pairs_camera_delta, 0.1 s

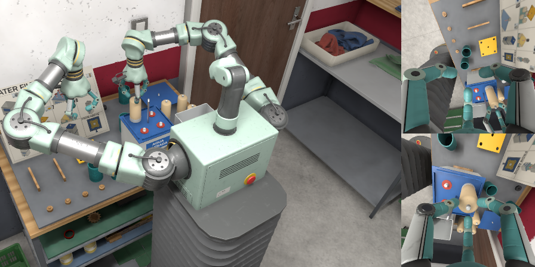R -255 -147 1532, -11 72 68, -29 -68 67, 40, tips 0 -28 146, 24 14 147, -24 14 147. L -416 -75 1340, -10 72 68, -76 -50 41, 43, tips 0 30 132, 26 -15 132, -26 -15 132. Base. Camera 2065, 11 -72 -68

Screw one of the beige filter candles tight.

R: position x=+0 y=+0 z=+0 rotation rx=+3.4 ry=-23.0 rz=-21.9 grip=-1 thumb thumb_x=+0 thumb_y=+0 thumb_z=+0 index index_x=-1 index_y=+0 index_z=+0 middle middle_x=+0 middle_y=+0 middle_z=+0 | L: position x=+0 y=+0 z=+0 thumb thumb_x=+0 thumb_y=+0 thumb_z=+0 index index_x=+0 index_y=+0 index_z=+0 middle middle_x=+0 middle_y=+0 middle_z=+0 | base forward=+0 left=+0 turn_left=+0.0
